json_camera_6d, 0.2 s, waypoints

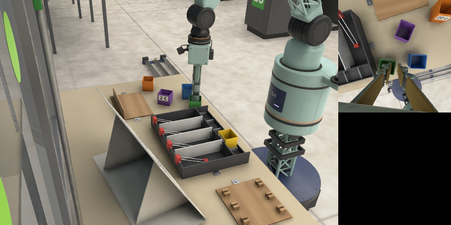R 115 -80 1434, -2 85 53, 7 -53 84, 24. Camera 754, 1 -85 -53
{"arm": {"position": [0.115, -0.080, 1.434], "rotation": [-0.998, -0.050, 0.048, 0.067, -0.531, 0.845], "gripper": 0.024}}

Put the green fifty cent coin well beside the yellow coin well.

{"arm": {"position": [0.114, -0.079, 1.434], "rotation": [-0.998, -0.049, 0.049, 0.067, -0.532, 0.844], "gripper": 0.000}}
